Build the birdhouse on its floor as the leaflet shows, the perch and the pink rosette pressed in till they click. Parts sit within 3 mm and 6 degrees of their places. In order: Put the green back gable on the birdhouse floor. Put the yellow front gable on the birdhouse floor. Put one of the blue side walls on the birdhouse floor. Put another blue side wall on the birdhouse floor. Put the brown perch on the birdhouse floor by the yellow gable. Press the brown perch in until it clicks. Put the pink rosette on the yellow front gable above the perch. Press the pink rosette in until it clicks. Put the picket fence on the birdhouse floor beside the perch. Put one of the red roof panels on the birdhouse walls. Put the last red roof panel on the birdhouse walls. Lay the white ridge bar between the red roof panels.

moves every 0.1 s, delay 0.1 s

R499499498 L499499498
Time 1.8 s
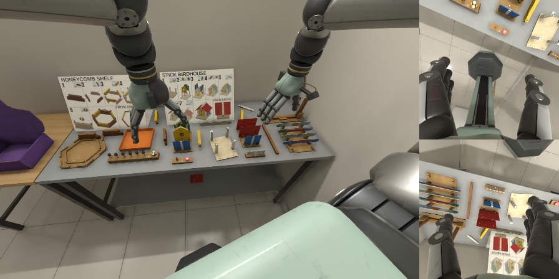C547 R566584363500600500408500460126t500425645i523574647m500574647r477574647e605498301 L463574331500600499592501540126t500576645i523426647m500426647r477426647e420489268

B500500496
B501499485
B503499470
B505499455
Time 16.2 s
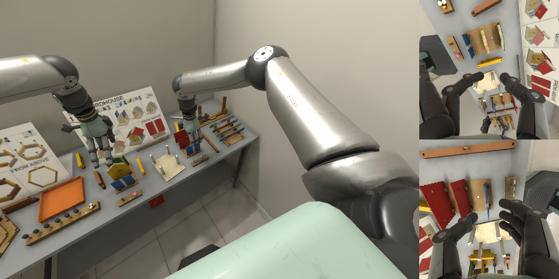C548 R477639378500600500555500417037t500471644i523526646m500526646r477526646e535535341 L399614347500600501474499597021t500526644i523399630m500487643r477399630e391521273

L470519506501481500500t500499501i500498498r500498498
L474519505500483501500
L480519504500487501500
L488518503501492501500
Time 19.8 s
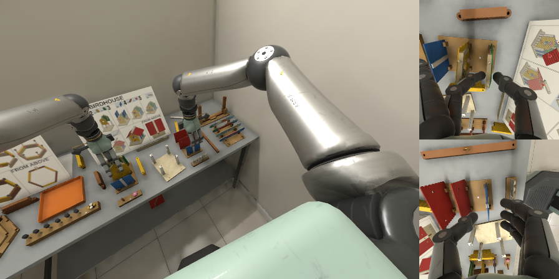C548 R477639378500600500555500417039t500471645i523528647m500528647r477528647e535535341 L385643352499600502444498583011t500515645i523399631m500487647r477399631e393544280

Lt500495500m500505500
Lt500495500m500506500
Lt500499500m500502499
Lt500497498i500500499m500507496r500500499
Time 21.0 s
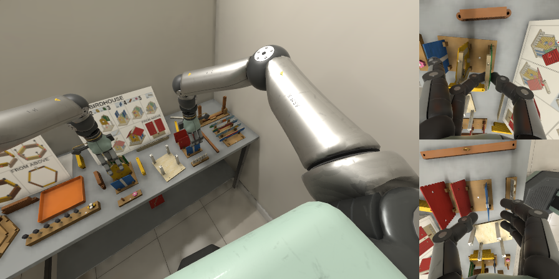C548 R477639378500600500555500417039t500471645i523528647m500528647r477528647e535535341 L385643352499600502444498583000t500509644i523414642m500493646r477414642e393544280

L501490498
L502479498e505487502
L504470498
L511465501500499501500
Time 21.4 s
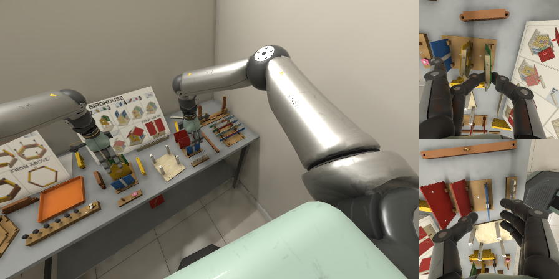C548 R478639378500600500555500417039t500471645i523528647m500528647r477528647e536535341 L386637352499600502444498583000t500509644i523416643m500493645r477416643e393540280

L521466504500498501500
L531471509501497501500
L538478511502496501500
L543486512502496502500
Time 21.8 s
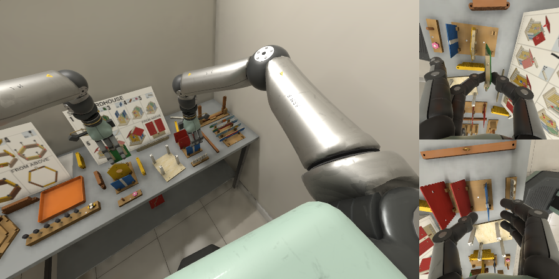C547 R477639378500600500555500417039t500471645i523528647m500528647r477528647e535535341 L395624356498600503442496581000t500509644i523416643m500493645r477416643e395532280

L545491512503496502500
L547496513503496502500
L546499513502496502500
L545500513502496502500
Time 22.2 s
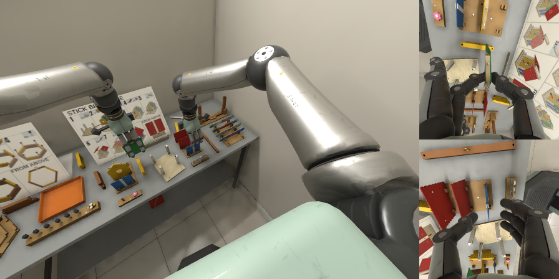C547 R477639378500600500555500417039t500471645i523528647m500528647r477528647e535535341 L415621362494600507437491577000t500509644i523416643m500493645r477416643e403530284

L542501511503496502500
L535502509503496502500
R500499498 L528503507502497501500
L519502504501498500500
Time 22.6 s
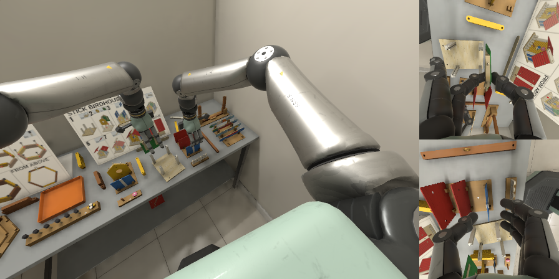C548 R477639378500600500555500417039t500471645i523528647m500528647r477528647e535535341 L431622367491599509433487573000t500509644i523416643m500493645r477416643e414532290

L512501502501499500500
L505500500
L501500499
hold
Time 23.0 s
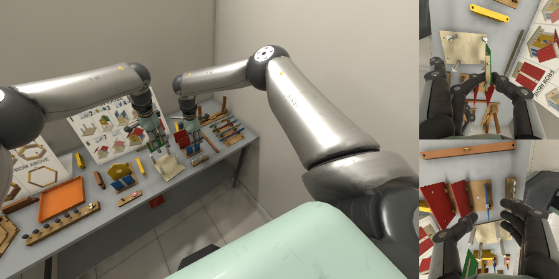C548 R477639378500600500555500417039t500471645i523528647m500528647r477528647e535535341 L436623368491599510432486572000t500509644i523416643m500493645r477416643e419533292

hold
L500499498
hold
hold
L499499498
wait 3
L499501498
L499503497499500500500
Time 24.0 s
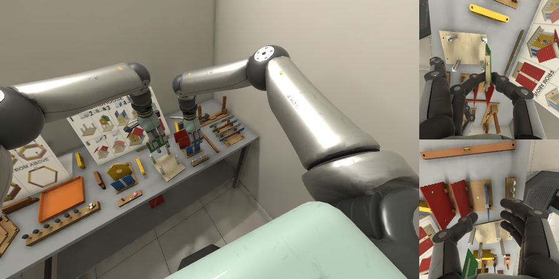C548 R477639378500600500555500417039t500471645i523528647m500528647r477528647e535535341 L435623368491599510432486572000t500509644i523416643m500493645r477416643e419534292

L499504497
L500504497499501499500
hold
hold
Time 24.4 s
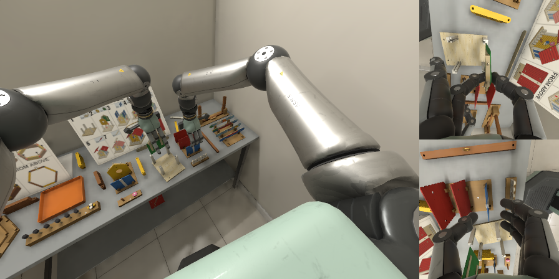C548 R477639378500600500555500417039t500471645i523528647m500528647r477528647e535535341 L435625368492599509433488573000t500509644i523416643m500493645r477416643e419535292

hold
L500500498
L500502498
L500504498
L500505498499500500500
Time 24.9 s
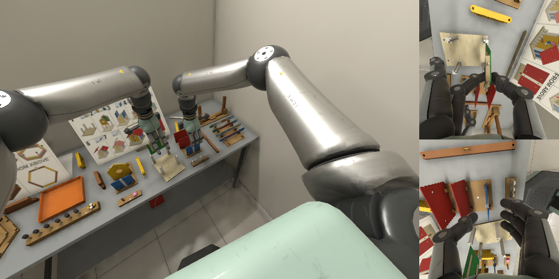C548 R477639378500600500555500417039t500471645i523528647m500528647r477528647e535535341 L435626368492599509432488573000t500509644i523416643m500493645r477416643e419535292

L500506498
L501505498
L500503498
hold
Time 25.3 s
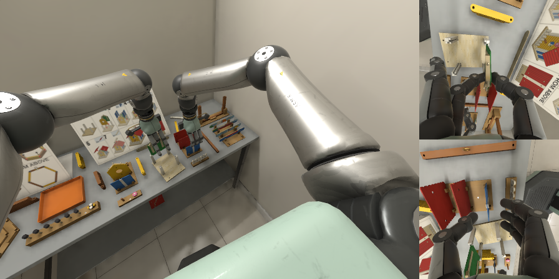C548 R477639378500600500555500417039t500471645i523528647m500528647r477528647e535535341 L435628368492599508433489573000t500509644i523416643m500493645r477416643e420537293

hold
hold
L500503498
L500508498
L500514498
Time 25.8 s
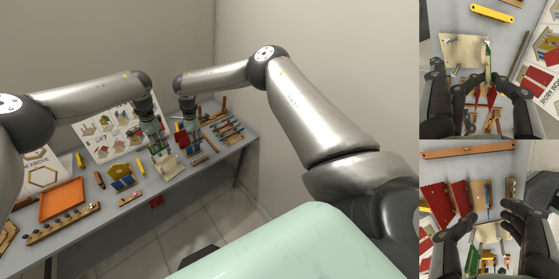C548 R477639378500600500555500417039t500471645i523528647m500528647r477528647e535535341 L435630368492599508433489573000t500509644i523416643m500493645r477416643e420537293

L499518499
L499521499
L500521498
L501518498500500499500
